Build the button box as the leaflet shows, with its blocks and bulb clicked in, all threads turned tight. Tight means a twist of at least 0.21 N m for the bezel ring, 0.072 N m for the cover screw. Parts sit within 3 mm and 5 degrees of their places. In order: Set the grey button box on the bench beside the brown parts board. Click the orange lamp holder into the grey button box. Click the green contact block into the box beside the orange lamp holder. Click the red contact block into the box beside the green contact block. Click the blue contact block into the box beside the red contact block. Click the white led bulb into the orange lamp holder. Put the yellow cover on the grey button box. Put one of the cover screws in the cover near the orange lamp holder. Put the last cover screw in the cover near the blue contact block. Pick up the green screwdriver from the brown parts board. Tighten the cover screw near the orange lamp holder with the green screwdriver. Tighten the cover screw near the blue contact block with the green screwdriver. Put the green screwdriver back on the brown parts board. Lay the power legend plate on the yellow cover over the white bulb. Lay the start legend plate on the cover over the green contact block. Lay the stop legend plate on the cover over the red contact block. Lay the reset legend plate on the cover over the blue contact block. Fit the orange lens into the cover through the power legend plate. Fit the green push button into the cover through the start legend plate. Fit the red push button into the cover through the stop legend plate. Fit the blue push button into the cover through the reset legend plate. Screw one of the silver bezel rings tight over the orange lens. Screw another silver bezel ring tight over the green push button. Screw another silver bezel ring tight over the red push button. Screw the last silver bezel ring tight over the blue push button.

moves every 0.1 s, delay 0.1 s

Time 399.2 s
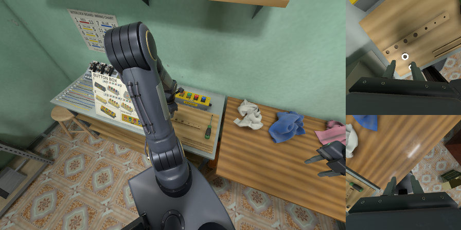C555 R634626274500600500544500410039e597547208 L493660359500600500559500420042e477536317 E560555

L496535493500491500500
L499529498e494518529
L500521499
L500512499
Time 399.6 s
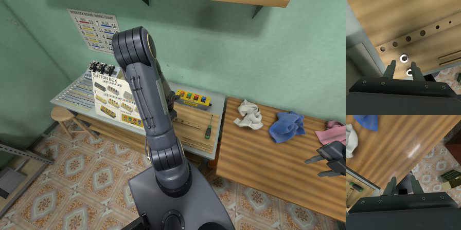C555 R634626274500600500544500410039e597547207 L492673356500600500569500428042e475542328 E560555

hold
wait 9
L499499499
L499499500
L499500500
